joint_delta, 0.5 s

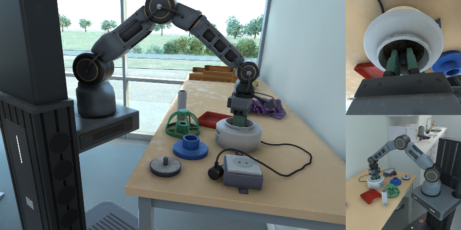R joints 61 44 85 0 51 -160, 313 -463 75, 0 0 -100, -99 -15 0, 19. Torso joints 478. Base. Camera -480 -734 382, 77 55 -33, 59 -81 4

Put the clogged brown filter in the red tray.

R500480499500521495491 B500500500
